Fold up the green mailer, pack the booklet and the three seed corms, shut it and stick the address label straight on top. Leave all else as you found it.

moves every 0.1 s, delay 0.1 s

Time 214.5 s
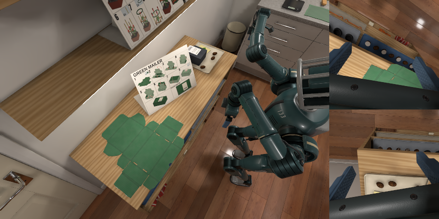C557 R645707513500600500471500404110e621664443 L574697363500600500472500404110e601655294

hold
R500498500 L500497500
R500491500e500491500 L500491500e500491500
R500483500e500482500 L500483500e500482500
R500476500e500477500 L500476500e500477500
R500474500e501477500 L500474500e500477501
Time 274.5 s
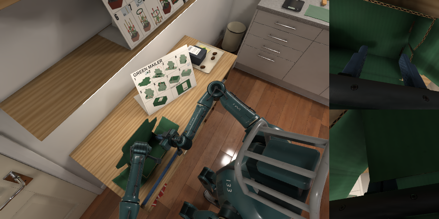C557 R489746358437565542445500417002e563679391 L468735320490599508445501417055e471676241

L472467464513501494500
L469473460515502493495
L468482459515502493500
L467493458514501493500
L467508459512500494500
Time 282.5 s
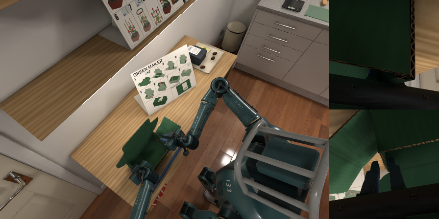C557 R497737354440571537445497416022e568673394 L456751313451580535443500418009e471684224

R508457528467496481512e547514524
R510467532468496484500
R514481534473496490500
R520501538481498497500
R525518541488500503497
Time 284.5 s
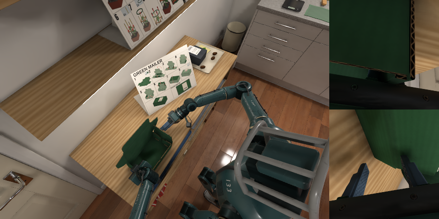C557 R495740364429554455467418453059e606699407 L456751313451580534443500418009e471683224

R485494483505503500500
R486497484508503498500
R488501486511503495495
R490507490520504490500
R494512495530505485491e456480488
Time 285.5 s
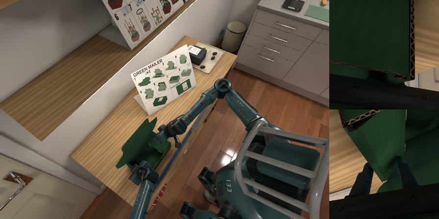C557 R486743355447583515445479419042e570682396 L455751313450580534443500418009e471683224

R500517503514501501490
R502512504506500502500
R502509503501499500490
R503505504499500499490
R503504505499500498490
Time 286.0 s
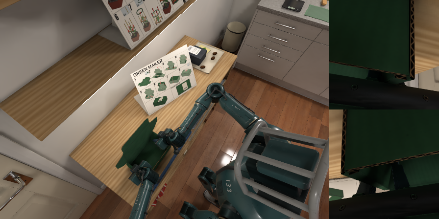C557 R487748357448578535443499418024e563683391 L455751313450580534443500418009e471683224

R503503505500500498490
R503503505501500498490
R502503504501500497491
hold
hold
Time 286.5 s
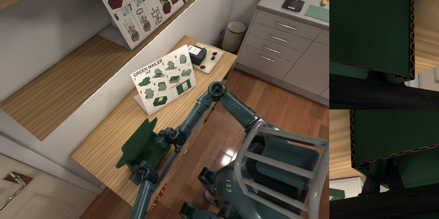C557 R487748358448578534443498418013e564683392 L455751313450580534443500418009e471683224

R501504502501500498495
hold
hold
hold
hold
hold
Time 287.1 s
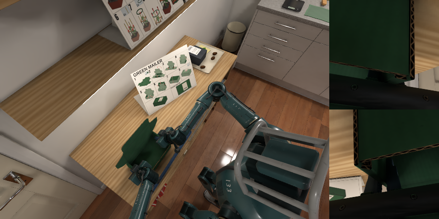C557 R488748358449578535443500418009e564682392 L455751313450580534443500418009e471683224

R500509500
R500514500
R500518500
R500522501
R500523501
R501522500
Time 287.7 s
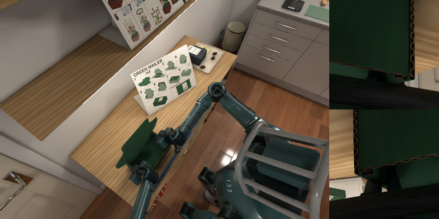C557 R488749358448578536443500418009e564684392 L455751313450580534443500418009e471683224

R501520500
R501518500499500498503
R501517500e498505499
R500513501e499504499
Re499505500
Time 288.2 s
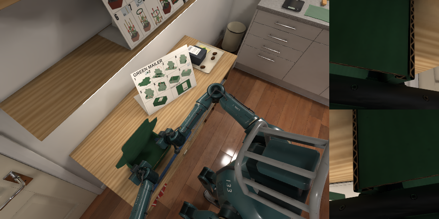C557 R488751358450579534443500418013e563685392 L455751313450580534443500418009e471683224

hold
R500512502502500501500
hold
hold
R500507502502500501487 L499505501
R500504502 L499503501
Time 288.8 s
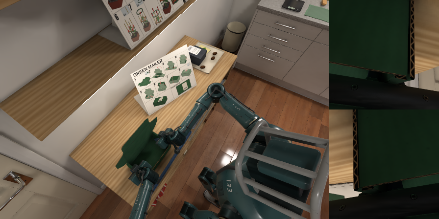C557 R488752358450580534443499418013e564684392 L455751313450580534443500418009e471683224

R499502501 L499502501
R499500501 L499500501
R499497501 L499497501
R500494501501500501500 L500494501501501501500
R505493501500503500500 L501494504500503500500
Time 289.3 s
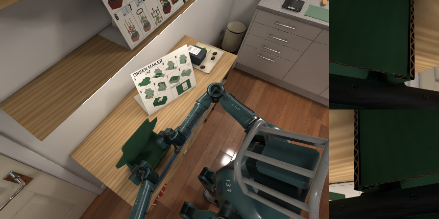C557 R488751358450579535443500418009e564684392 L455751313449579535443500418009e471683224

R510495502500507500500e501495501 L500495509500507500500
R514498502500510500500e499498499 L499498515500511500500
R517500502500512500500e497499497 L499500518500513500500
R517501501500512500500 L501501518500513500500
R515500501500511500500 L501500516500511500500
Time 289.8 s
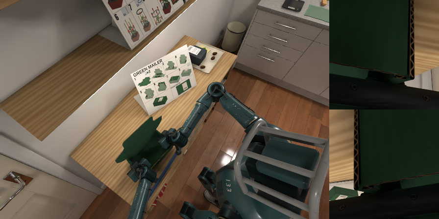C557 R493749359455579542432500426009e564683392 L455749318454579541432500426009e471682225

R509501500 L501500509
R503501500500502500500
hold
hold
hold
B500498500
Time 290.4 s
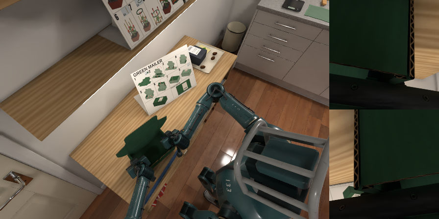C557 R497749359459579546425500433009e563683391 L455749322458579546425499433009e471682226

B499495501
B499493502
B498491502
B498489503
B498486503
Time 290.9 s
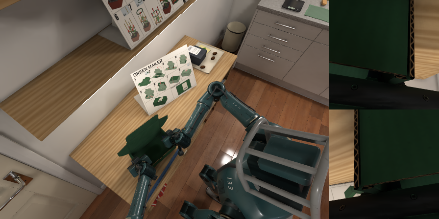C557 R499749361459579546426500433009e564683393 L457749324458579545426499433009e473682228

B498484504
L500500501501500499500 B497481504
B496479505
B496478505
B496476506
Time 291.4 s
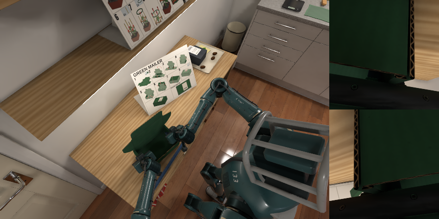C557 R504749367458579545427500432009e569683399 L463749329458579545427500432009e480682233

B496474506
B496472507
B495470507
B495468508
B495467508
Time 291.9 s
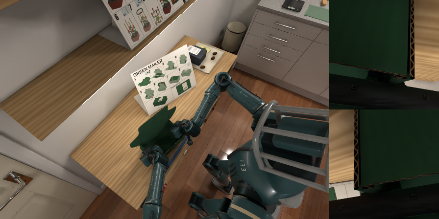C557 R512749375457579544428500430009e575683409 L471749337457579544428500430009e490682241

B495466508
B494464508
B494463509
B494462509
B494461509
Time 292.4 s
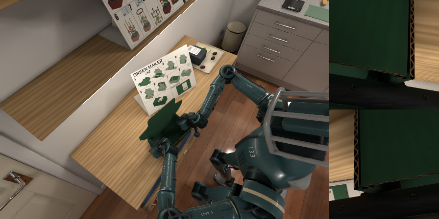C557 R522749387456579543430500428009e584683422 L482749347455579543431500428009e504682251

B493460510
B493459510
B493459510
B494458510
B494458510
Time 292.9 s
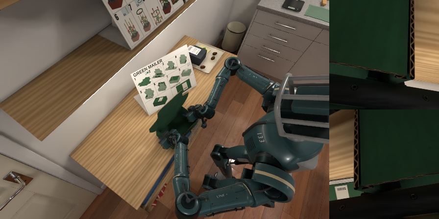C557 R532749400454579541433500426009e593683437 L494749359454579541433500426009e519682264

B493458510
B493458510
B493457510
B493458510
B493458510
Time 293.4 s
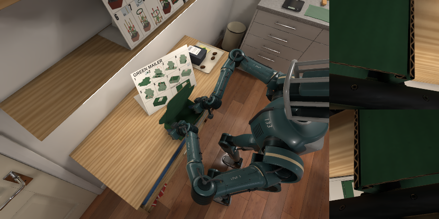C557 R543749415453579540436500423009e602683454 L506749372452579539436500423009e534682278

B494459510
B494459510
B494460509
B494461509
B494462509
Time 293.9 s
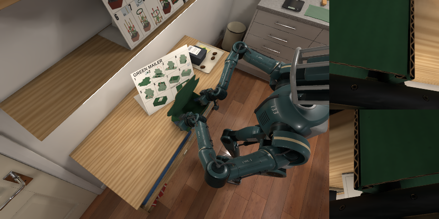C557 R552749429451579538438500421009e610683471 L517749385451579538439500421009e549682292

B494463509
B494465508
B494466508
B495467508
B495468508
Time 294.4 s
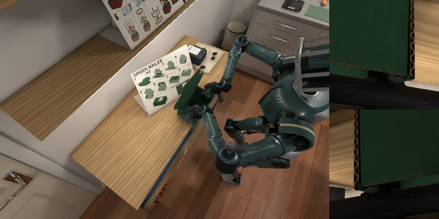C557 R560749441450579537441500419009e617683485 L527749396450579536441500419009e561682305

B495470507
B495472507
B496474506
B496476506
B497478505
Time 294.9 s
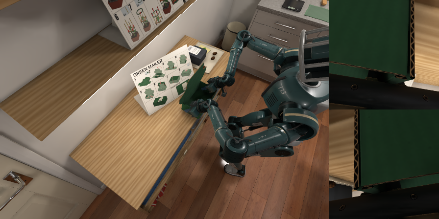C557 R566749452449579535443500418009e622683497 L534749406449579535443500418009e571682316

B497480505
B497482504
B497484504
B498487503
B498489503
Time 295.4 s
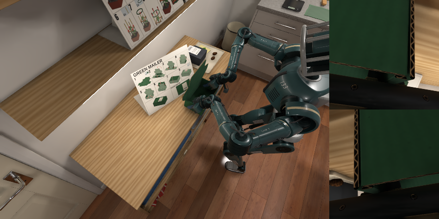C557 R570749459449579534444500417009e625683506 L538749412448579534445500417009e578682323

B498491502
B499493501
B500496501
hold
hold
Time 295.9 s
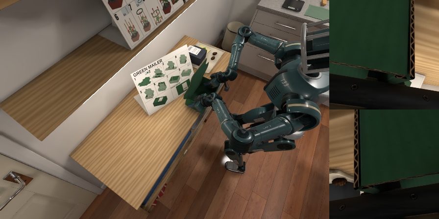C557 R571749461449579534445500417009e627683509 L540749415448579534445500416009e580682326

hold
hold
R500504500 L499504501
R500508500500500500510 L499508502500500500510
R500507500500500500504 L499507501500500500504
hold
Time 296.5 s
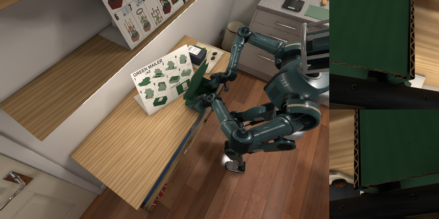C557 R571751461449579534445500417012e627684509 L540750415448579534445500417011e580683326

R500502501
R500502501500500500512 L500502500500500500512
L500501500
hold
hold
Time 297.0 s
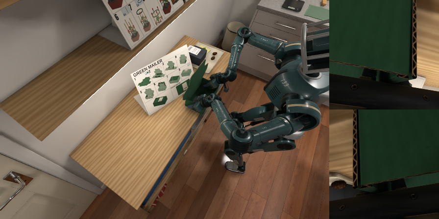C557 R571751461449579534445500417024e626685509 L540751415449579534445500417024e580683327

R502498500 L502498498
R513480492 L512482491
R526461485 L522465484500500500503
R535452489e506473505 L524457479497503499500
R536456503e514472513 L518462477493508498511
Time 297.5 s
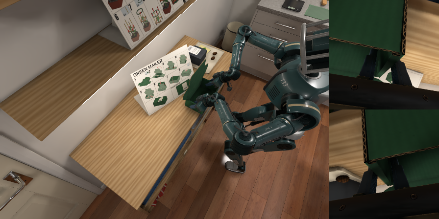C557 R577743458449579534445500417025e627681509 L544744412449579534445500417028e582680322

R533464523500499499500e528477528 L504471476487516495500
R530472539501496497512e544483542 L494478475482523492513
R519483552501489493500 L487482475480526490500
R507493558502482490520 L487483475479527490512
R497500562502477488500 L487483475479528490500
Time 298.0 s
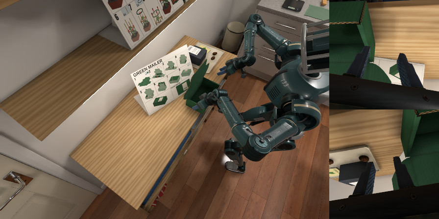C557 R592726471450581530452503412037e644671524 L546729399467590526422490438050e588670314

R494503564502475486516 L488484476480527491500e495487515
R492504565502474486500 L493490485488517494500
R492504564502473486515 L497496494495506498500
R492505564503473486500
R492504563503473486515e506500501
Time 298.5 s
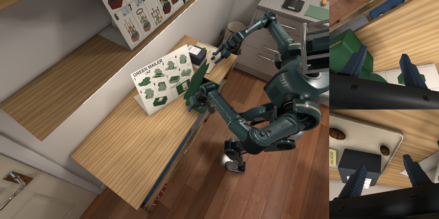C557 R589728503461591512496511401071e674677538 L542723390486598510405489472060e586666319

R492504563503473485500
R492504563503473486516
R492505563503473486500
R492505562503474486515
R493504555503476487500
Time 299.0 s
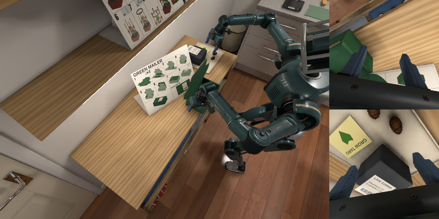C557 R585730536482598500545509411098e670677538 L541723390485598510405489471060e586666319

R494504548503479489500
R495502540502483491500
R497502523502490494500
R498501508
hold
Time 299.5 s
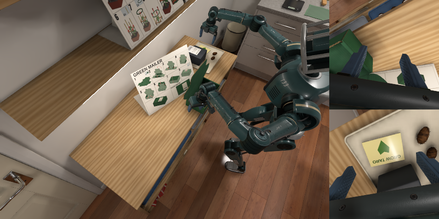C557 R582731559499600499572500431110e652678531 L541723390485598510405489471060e586666319

R500500500
hold
hold
R496514497e496503499
R491537492e493511497
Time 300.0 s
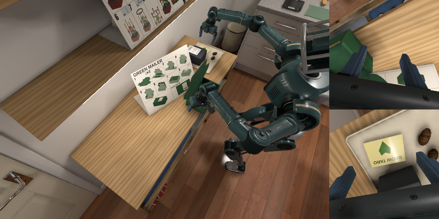C557 R582731559500600500573500431110e652678530 L541723390485598510405489471060e586666319

R490552491
R494553495500499500496
R499538499
R500520500
R500505500500500500496
